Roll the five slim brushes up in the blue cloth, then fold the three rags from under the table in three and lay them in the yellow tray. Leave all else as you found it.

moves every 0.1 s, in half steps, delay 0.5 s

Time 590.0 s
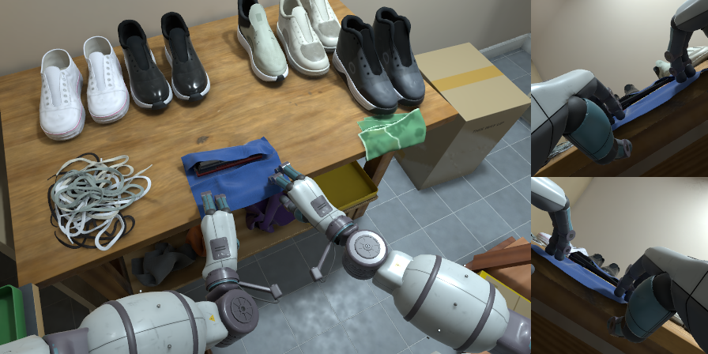C556 R513680364456563563464423552036t522531653i530587655m506587655e641652252 L475680347481563575516578439035t522468653i530413655m506413655e412595246

Rt501506499i500494499m500497499 Lt501489498i499510498m500505499
Rt500498501i500499500m500499500 Lt501491498
Rt500502500i500496499m500498500 Lt500498500i500505499m500503499
Rt499497501i500501500m500500501 L499504498t499511503i501497501m500499501
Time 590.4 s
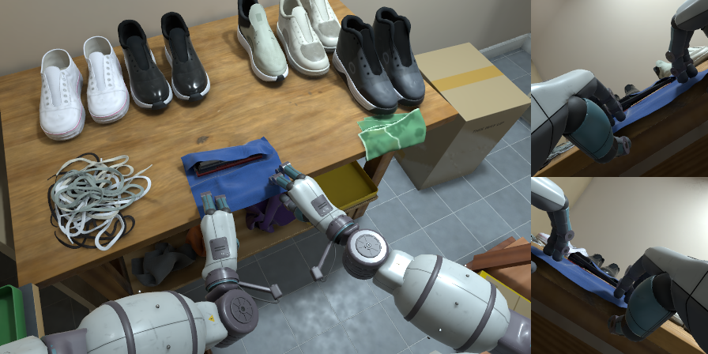C556 R513679364456563563464423552032t521533653i530584655m506585654e641652252 L475680347481563575516577439028t522464653i530416655m506415654e412595246

hold
hold
R499494502t500499500i500499500 L499496502
R499488502i500499500m501499500 L499488502t500501500
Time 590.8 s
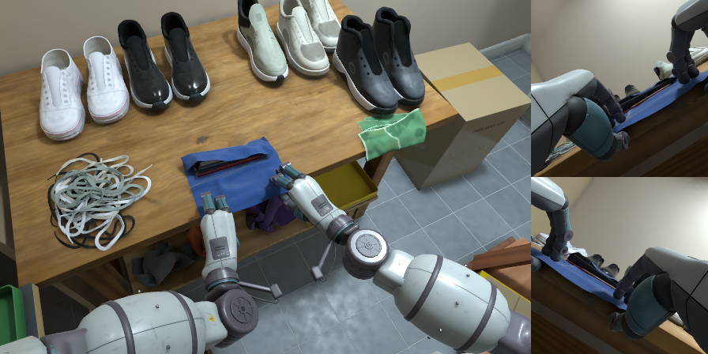C556 R513679364456563563464423552027t522535653i530582655m506583654e641652252 L475679347481563575516578439015t523455650i529420654m506419654e412595246

R499484502 L499484502
R500484500498500499500 L500484500498500501500i499501500
R500484500 L500484500
R501484502m499500500 L499482502e494486502
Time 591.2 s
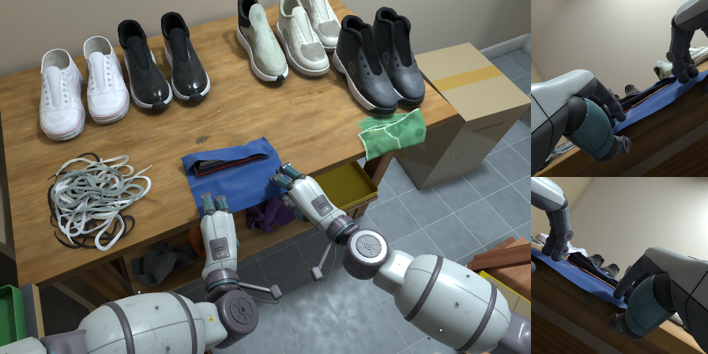C556 R513679364456563563464423552028t521534653i530583655m506583655e641652251 L475679347481563575516578439028t522466653i530417655m505417655e412595245

R499486504 L497486505e495488504
R497488505 L497488505e497492503
R499496502
hold
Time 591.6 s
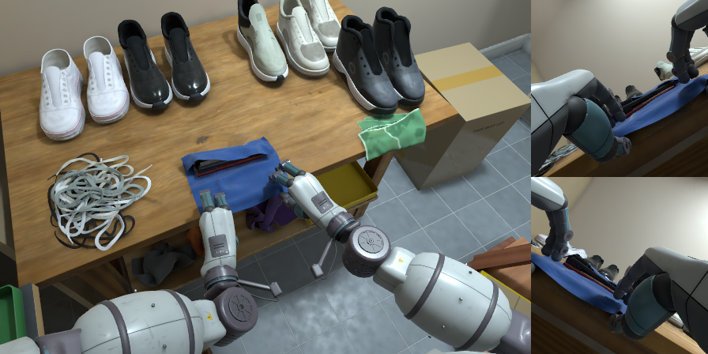C556 R513676364456564563463423553028t521534653i530582655m506582655e641652252 L475676347480564574516577438028t521466653i530417655m506417655e411593244

R500500500 L500500500
hold
hold
hold
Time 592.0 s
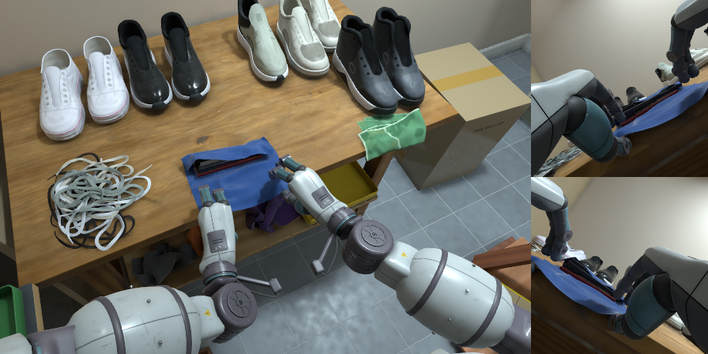C556 R512673365456564562463424553028t521534653i530582655m505582655e642652253 L474673348480564574516577438028t521466653i529418655m506417655e410591245

hold
hold
R501500498t500503500i500497500m500496500 L504486493
R503502497t500505500i500495500m500494500 L507470488
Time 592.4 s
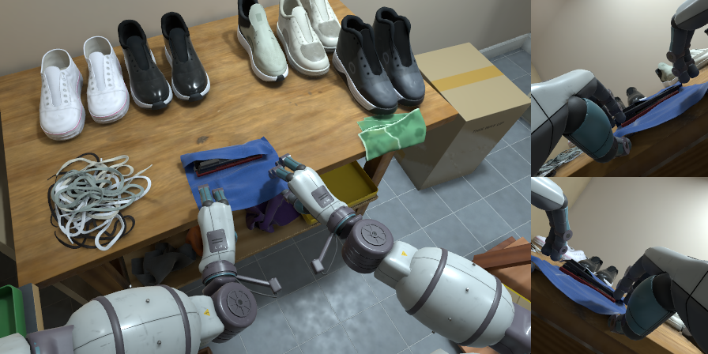C556 R512673365456564563463424553028t521534653i530582655m505582655e642652253 L474673348480564574516577438028t521466653i529418655m506417655e410591245

R503502497i500495500m500494500 L503452497
R503504495t500504500i500494500m500494500 L496442514499500498500e484468496
Rt500504500i500494500m500494500 L487450539498500499500e487466512
R501502498t500504500i500494500m500494500 L484466557496500499500e493472525
R501502498t500504500i500494500m500494500 L485478567496500499500e499480532
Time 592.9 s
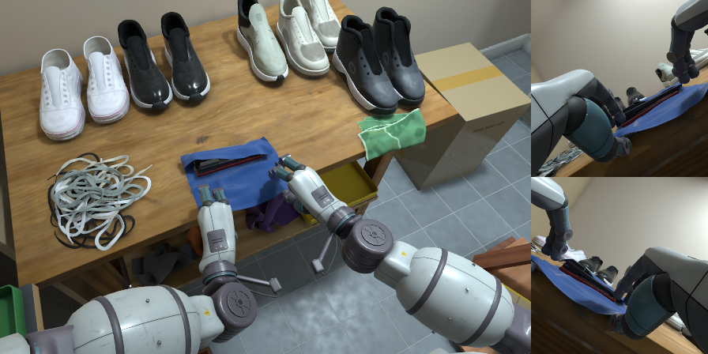C556 R512673365456564562463424553027t521534653i530581655m505582655e642652253 L475672347481564574516577438028t521466653i529418655m506417655e409590244

R503502497t500504500i500494500m500494499 L484482572496500499500e501482533
R503504497t500505500i500494500m500494499 L484484572495500497500e502484535
R503504497t500505500i500494500m500494500 L483488570495500497500e503486537
R501502498t500505500i500493499m500495500 L481494570496500499500e505490538
